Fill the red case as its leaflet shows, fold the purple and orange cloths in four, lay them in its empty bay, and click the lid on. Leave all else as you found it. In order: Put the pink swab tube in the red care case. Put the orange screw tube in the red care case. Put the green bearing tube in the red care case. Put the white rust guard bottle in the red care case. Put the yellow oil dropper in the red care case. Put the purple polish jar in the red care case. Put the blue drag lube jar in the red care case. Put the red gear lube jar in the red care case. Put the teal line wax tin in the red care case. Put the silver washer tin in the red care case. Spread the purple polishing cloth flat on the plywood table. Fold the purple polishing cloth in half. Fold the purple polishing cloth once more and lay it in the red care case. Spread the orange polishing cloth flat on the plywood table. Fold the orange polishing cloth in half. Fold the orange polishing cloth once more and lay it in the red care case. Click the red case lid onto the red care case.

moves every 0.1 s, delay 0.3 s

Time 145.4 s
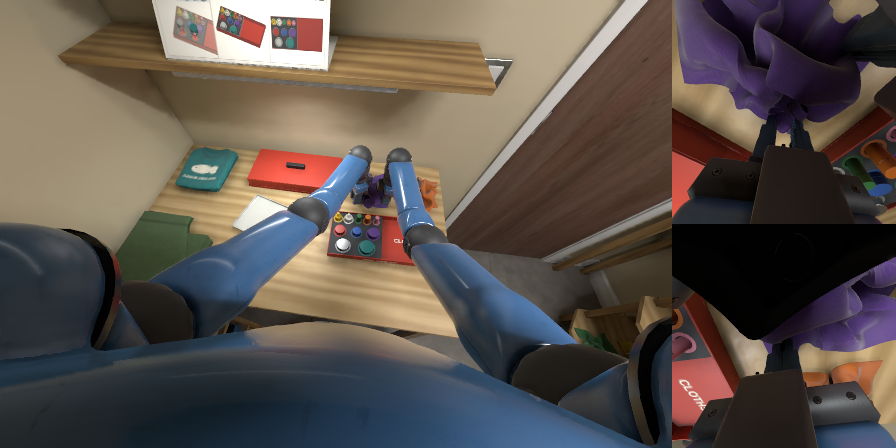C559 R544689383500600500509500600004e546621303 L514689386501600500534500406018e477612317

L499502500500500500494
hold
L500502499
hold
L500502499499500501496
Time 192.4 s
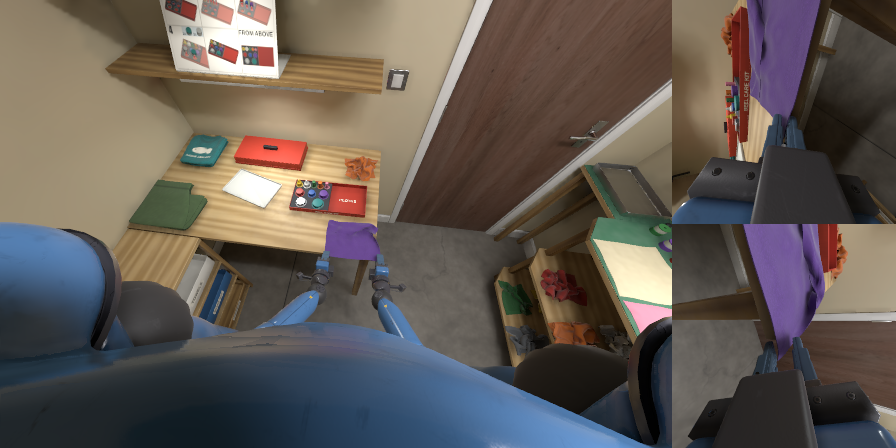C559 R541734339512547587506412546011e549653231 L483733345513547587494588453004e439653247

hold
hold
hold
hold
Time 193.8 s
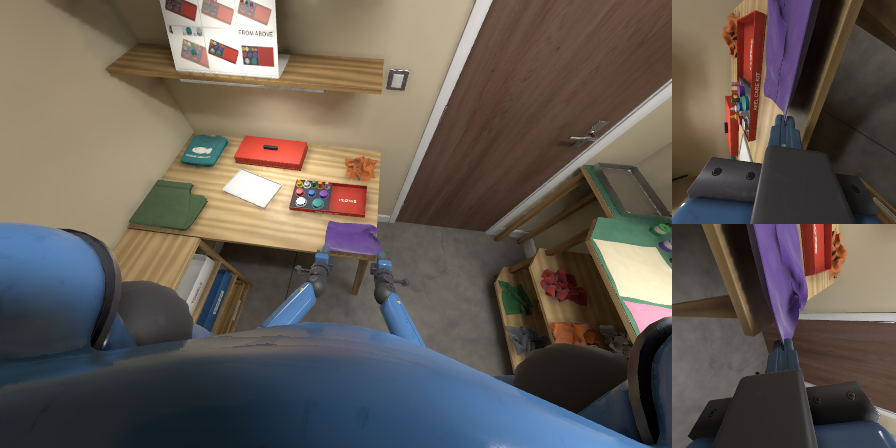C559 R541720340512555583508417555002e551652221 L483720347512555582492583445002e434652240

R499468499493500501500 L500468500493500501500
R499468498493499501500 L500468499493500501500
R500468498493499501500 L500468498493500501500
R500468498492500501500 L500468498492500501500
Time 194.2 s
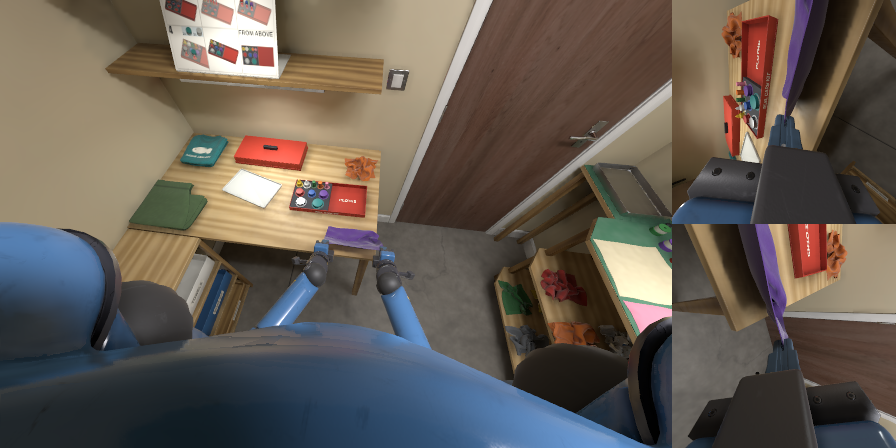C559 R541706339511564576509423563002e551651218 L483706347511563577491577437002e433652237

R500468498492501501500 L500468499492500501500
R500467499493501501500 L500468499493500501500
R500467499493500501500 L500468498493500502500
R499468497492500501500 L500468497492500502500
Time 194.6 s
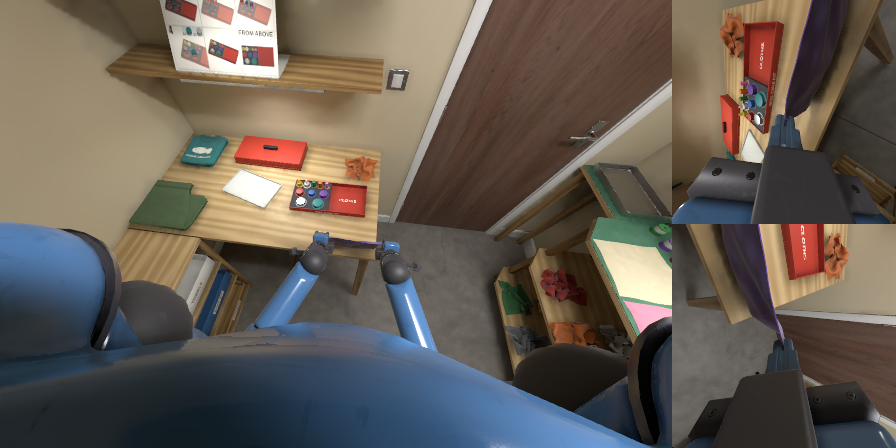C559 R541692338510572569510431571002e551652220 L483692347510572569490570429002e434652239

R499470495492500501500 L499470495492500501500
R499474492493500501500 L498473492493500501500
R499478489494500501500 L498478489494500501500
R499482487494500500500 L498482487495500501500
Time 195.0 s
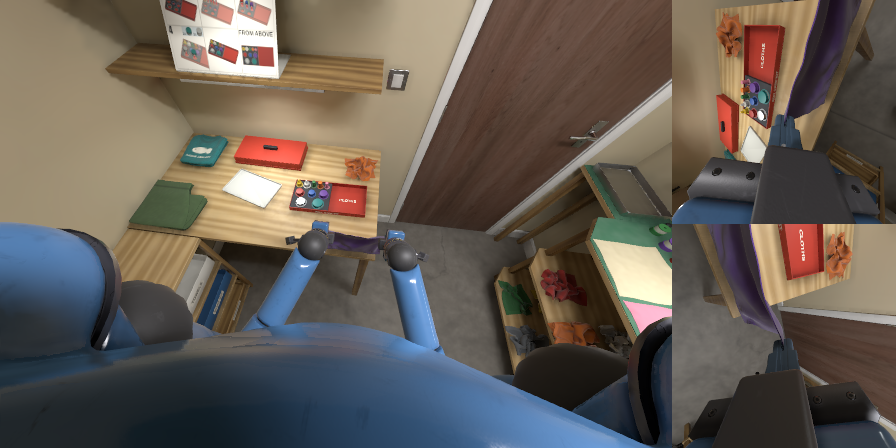C559 R540678337508579561511439578002e549652227 L483678345509579561489561422002e438653245

R498486487495500500500 L499486487495500501500
R498490488496500501500 L499490488496500500500
R499493490497500501500 L499492490497500500500
R499494493498500500500 L499495493497499500500
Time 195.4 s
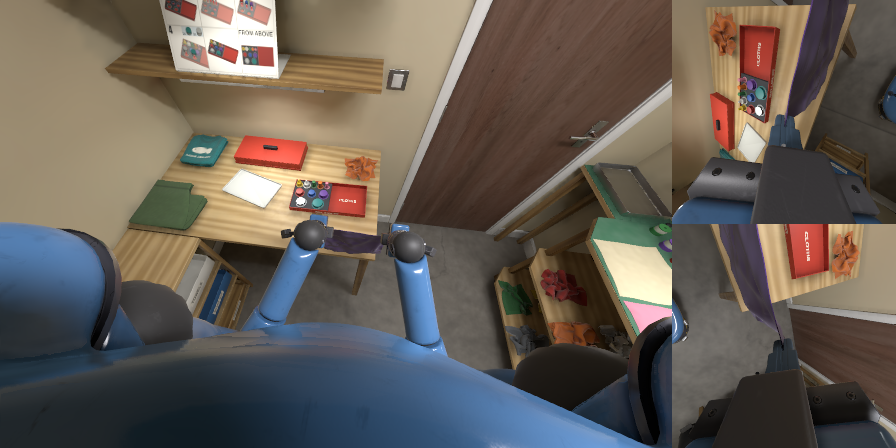C560 R540668332508584553511446584002e549653230 L482669340508584554488554417002e440653247

R499497495498500500500 L499497496
hold
hold
L500500500
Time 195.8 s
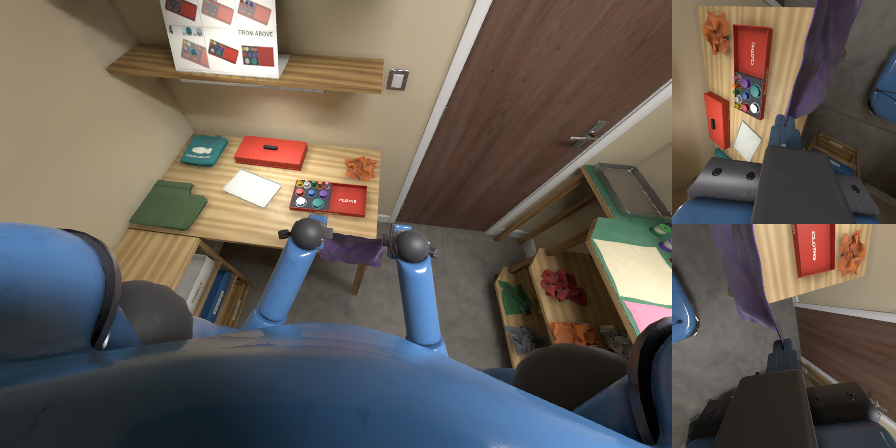C559 R539665328507586550512450586002e549653230 L481666337507586550488550414002e440653248

hold
hold
hold
hold
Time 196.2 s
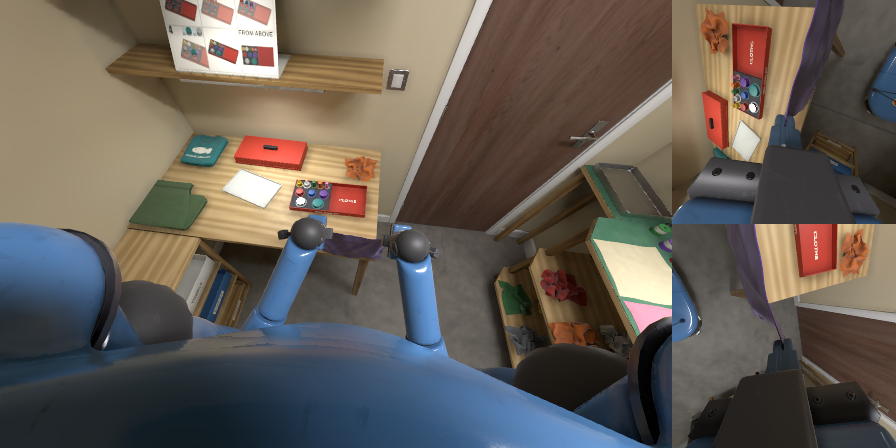C559 R539665328507587549512450586002e549653230 L481666336507587550488550414002e440653248

hold
hold
hold
hold
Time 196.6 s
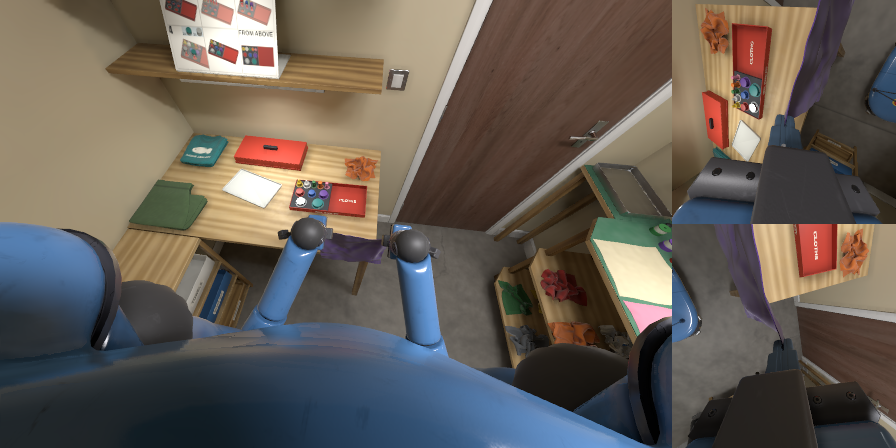C559 R539665328507587549512450586002e549653230 L481666336507587550488550414002e440653248

hold
hold
hold
hold
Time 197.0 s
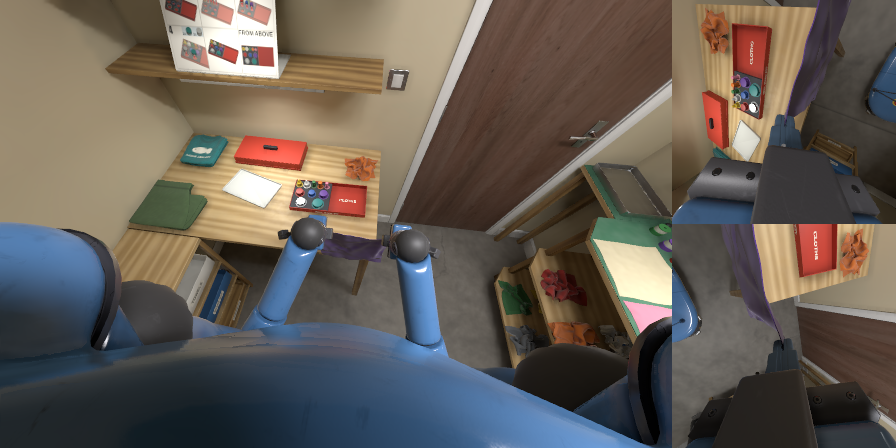C559 R539665328507587549512450586002e549653230 L481666336507587550488550414002e440653248

hold
hold
hold
hold
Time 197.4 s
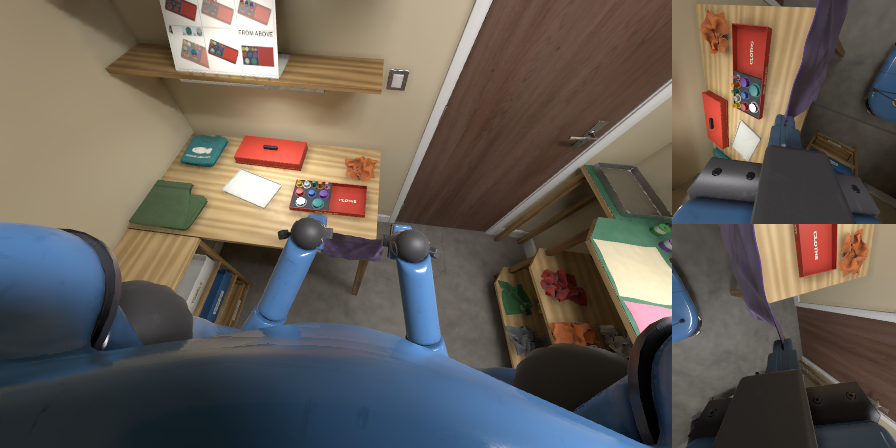C559 R539665328507587549512450586002e549653230 L481666336507587550488550414002e440653248

hold
hold
hold
hold
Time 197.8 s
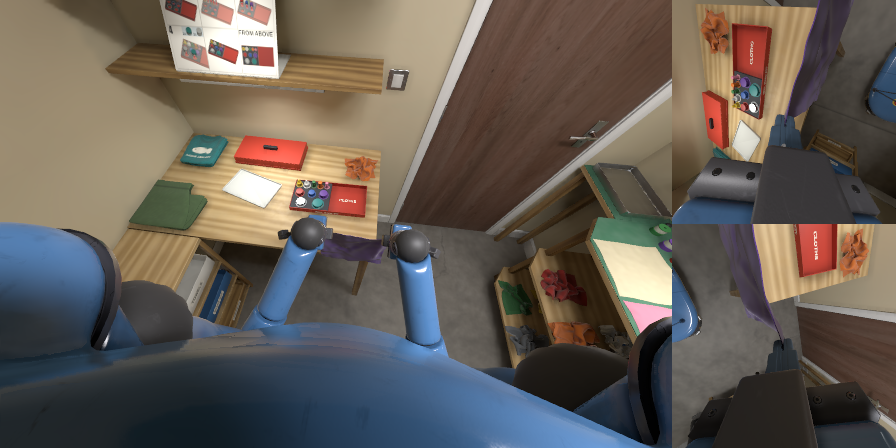C559 R539665328507587549512450586002e549653230 L481666336507587550488550414002e440653248

hold
R500503498 L500503497
R499507495499500500500 L499507495499500501500
R499512492498500500500 L499512492498501501500
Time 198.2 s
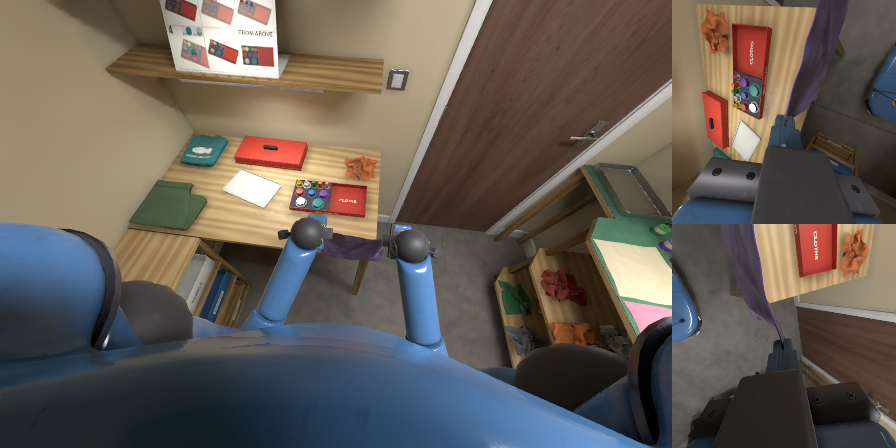C559 R539665328507587549512450586002e549653230 L481666336507587550488550414002e440653248

R499516490498500500500 L499516490497501500500
R499521491497500501500 L499522491497500500500
R499526494497500501500 L499525494497500500500
R500527499497500500500 L500527498497500500500
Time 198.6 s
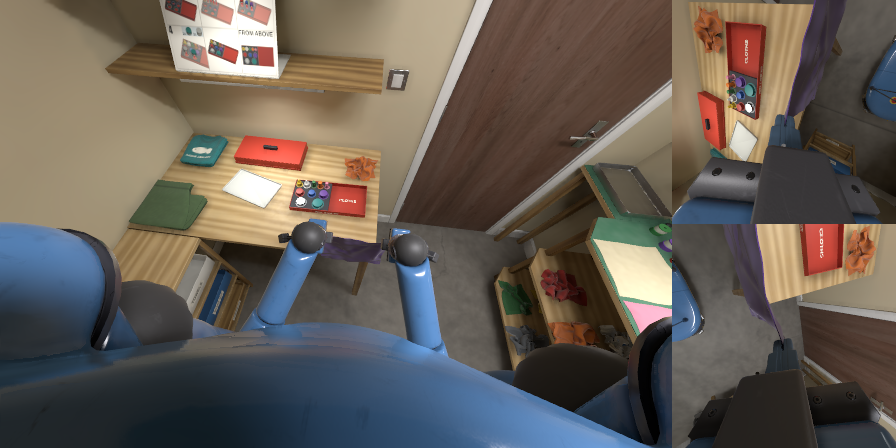C560 R539670325507588548512452587002e550652226 L481671333507588547487548413002e438652244

R500527502497500500500 L500528503497500501500
R501525509496500501500 L501526509496500501500
R502522515495500501500 L502521515495500500500
R503516520495500501500 L503515521495500500500
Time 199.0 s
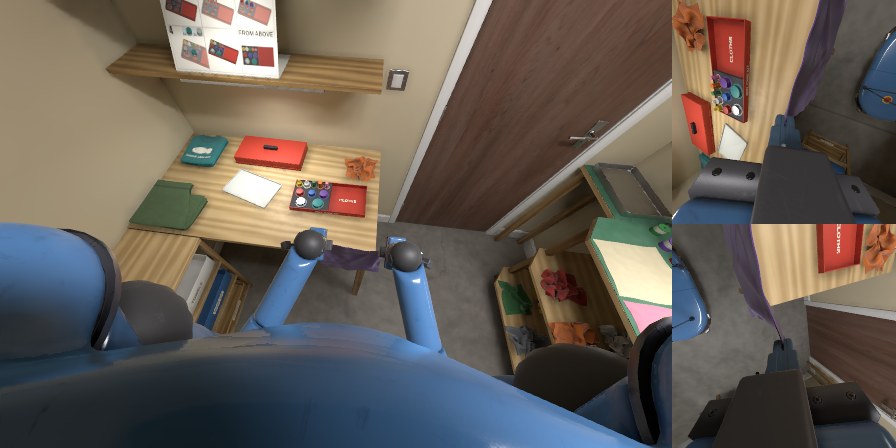C559 R539682324506590543512456589002e550652224 L481682332506590543487544411002e436652242

R504511524495500501500 L503510525495500501500
R504507526495500500500 L503507526495500501500
R503506526495500500500 L504506526495500501500
R503505526495500501500 L504506525496500501500
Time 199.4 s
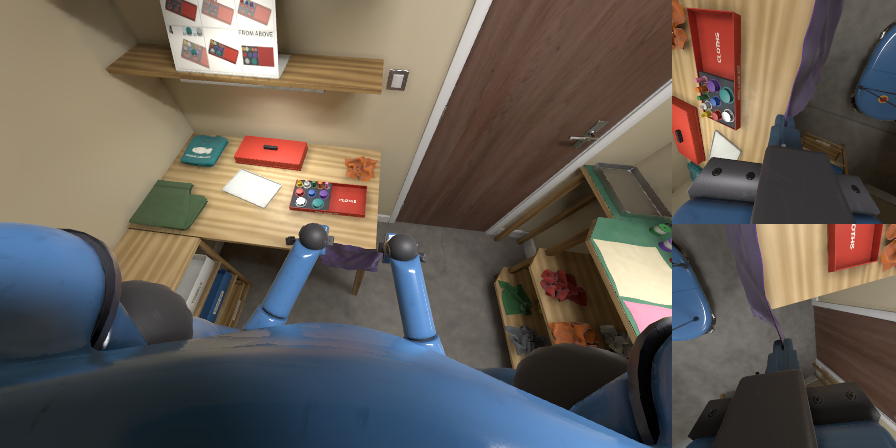C559 R540690332505593537513463592002e548653234 L482690341505593537487537408002e442653251

R504505525496500501500 L503505525496500501500
R504506525496500500500 L503506525496500500500
R503508525496500500500 L504507525496500500500
R503509525496500501500 L503509525496500501500
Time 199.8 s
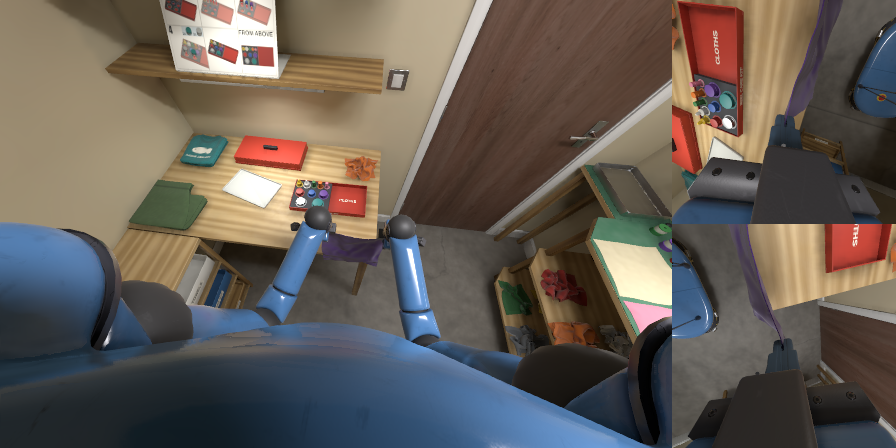C560 R541693344504595530513470594002e547652248 L483693352504595530486530406002e448651263

R503510525496500501500 L503510525496500501500
R503511525497500500500 L503511524496500500500
R504511524497500500500 L503512524497500500500
R504511522497500500500 L504511523498500500500
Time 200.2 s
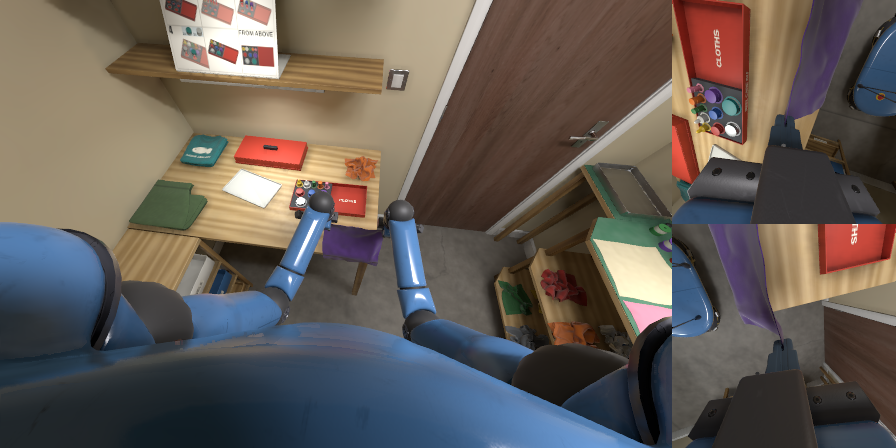C560 R543697355503597523513476596002e546648262 L485697363503597524486524404002e452648276

R503511520497500501500 L503510521498500500500
R502510519498500501500 L502510519497500501500
R502509518498500500500 L502510518
R502508516498500500500 L502508516498500500500
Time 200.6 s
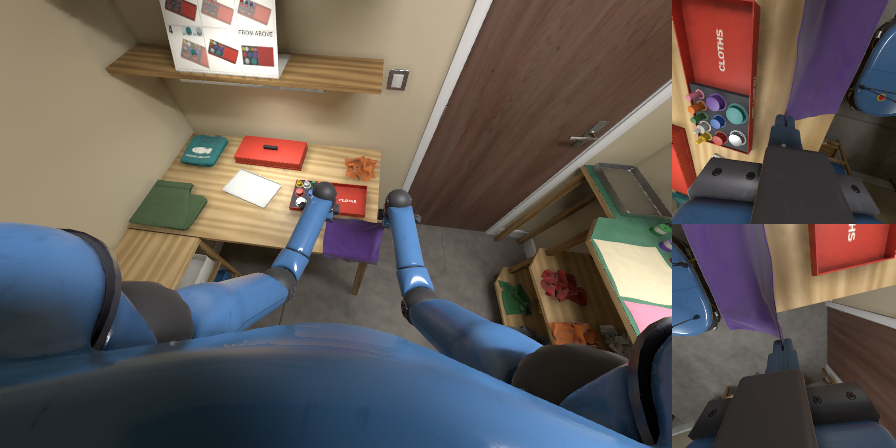C560 R544702365503598519513481597002e546644274 L487702373503598519486520403002e456643287

R502507515 L502507514498500500500
R502507513499500500500 L502506512
R502506511498500500500 L502506511499500500500
R501504509 L502504509499500500500
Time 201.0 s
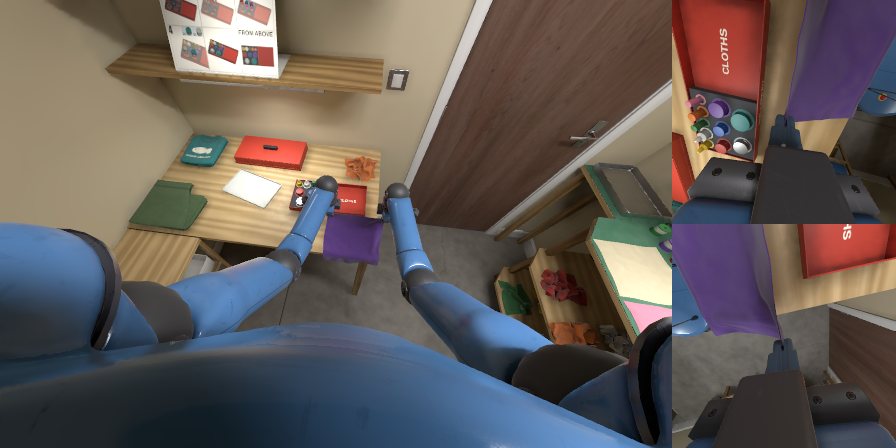C560 R545706372502599516513484598002e546638284 L487706381502599516486516402002e459637297

R501503507 L501503507499500500500
R501502505 L500503505
R501501504499500500500 L500502504
R500501502
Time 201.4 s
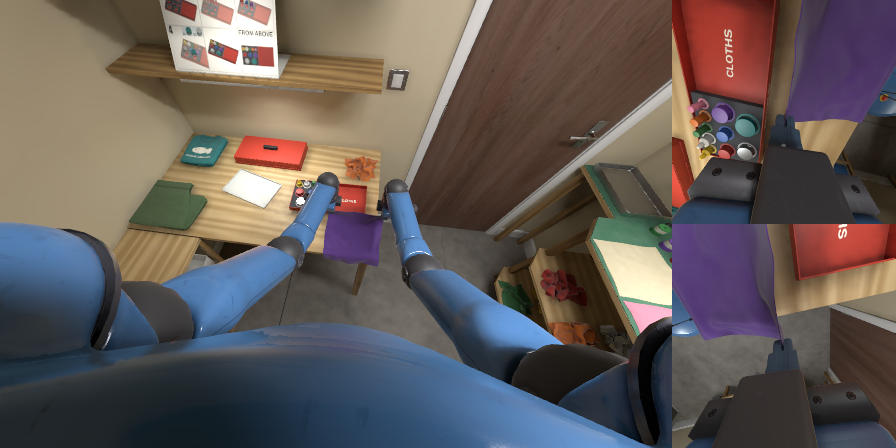C560 R546709377502599514513486598002e547634290 L488709385502599514486514402002e460633303

hold
L500500500
hold
hold
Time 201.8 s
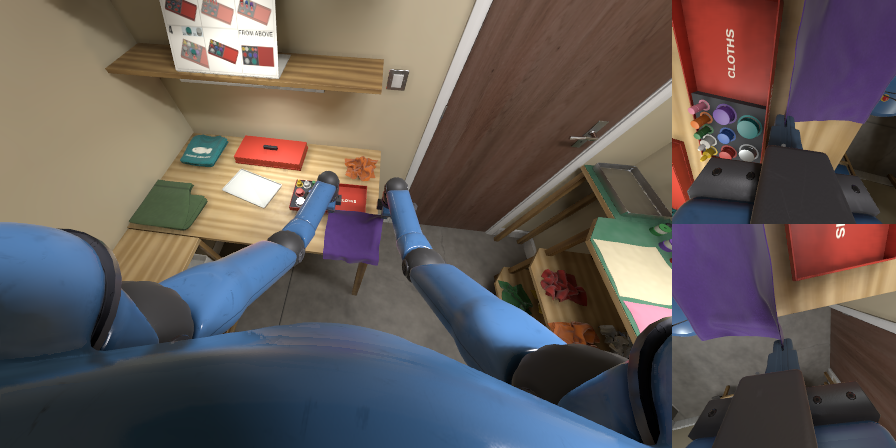C560 R546709378502599513513486598002e547632292 L488709386502599514486514402002e461631305

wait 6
R501500501 L501500501
R501500503 L502500503
R502500504 L503500505
R503501505 L503500506
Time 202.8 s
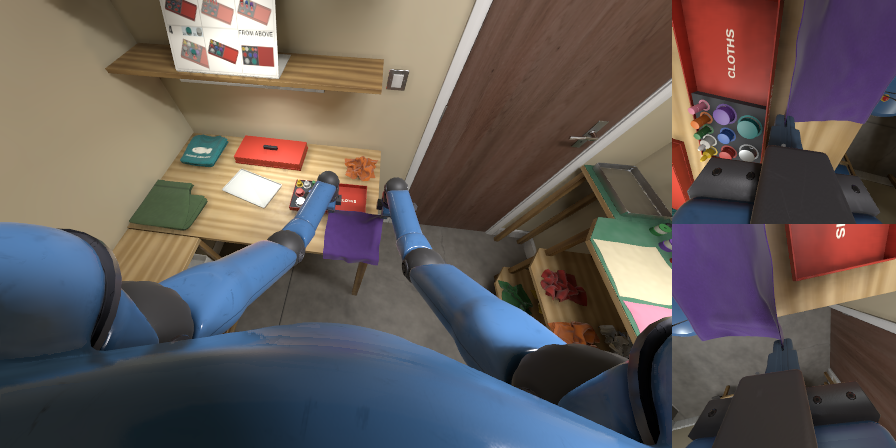C559 R546709378502599513513486598002e547632293 L488709387502599514486514402002e461631305

R504500507 L503500506
R503500506 L503500505
R502500504 L502499504
R501500503 L501500503
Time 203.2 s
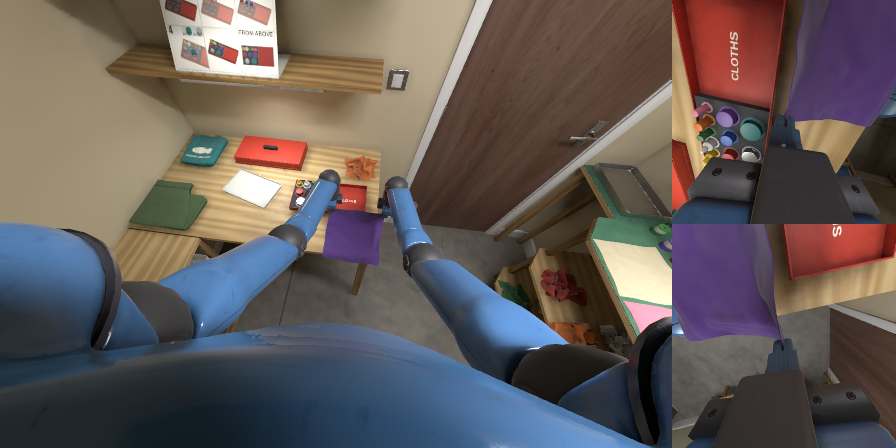C560 R548710381502599513513486598002e547629296 L490710389502599514486514402002e462628309

hold
hold
hold
L500499499
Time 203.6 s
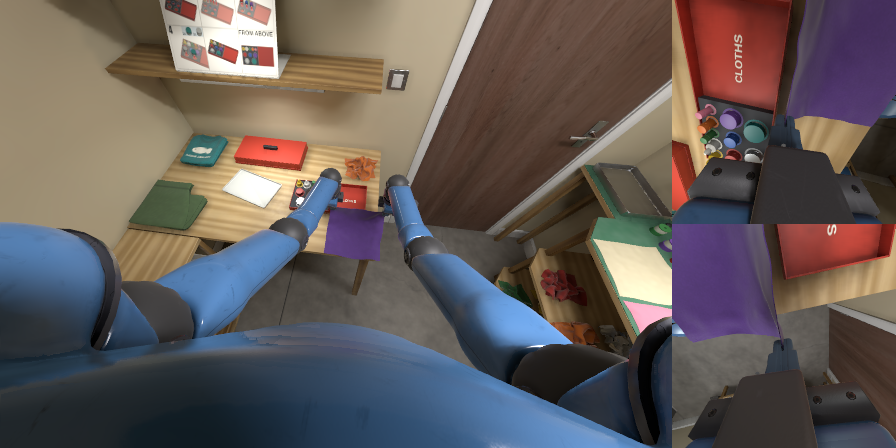C560 R548710382502599513513487598002e547627298 L490710390502599514486514402002e463625311

hold
R500499499 L500500499
R500499496501500500500 L500500496
R499500492502500500500 L499499492501500500500
R498500487503500500500 L499499488503500500500
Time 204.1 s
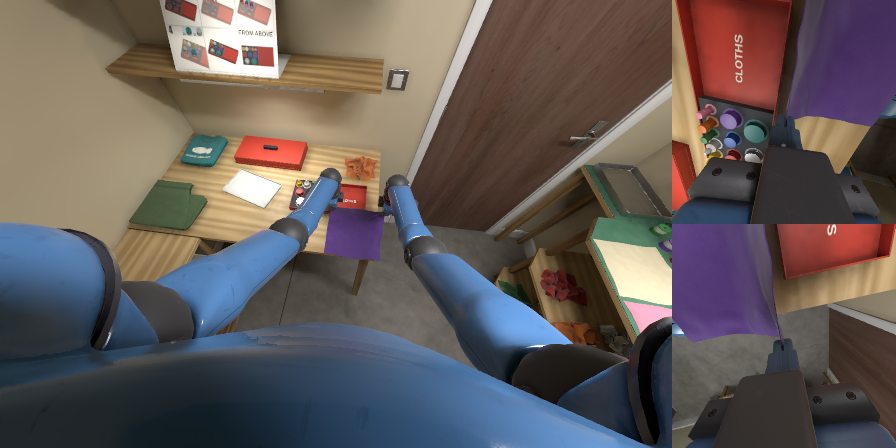C560 R548710382502599513513486598002e547627298 L490710390502599514486514402002e463626311

R498499484504500500500 L498499484504500500500
R497499481504500499500 L497499481505500499500
R497499480505500499500 L497500479505500499500
R497501479506500499500 L497501479506500499500
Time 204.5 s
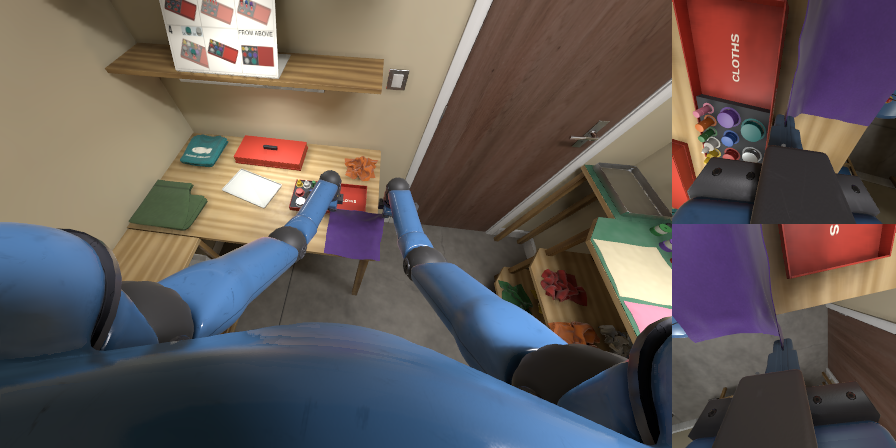C560 R548710378502599517513483598002e547635288 L490710386502599517486517403002e461633302

R498502479507500499500 L497502480507500499500
R498503481507500499500 L497503481507500499500
R498504482508500499500 L498504482507500499500
R497504484508500499500 L498504484508500499500
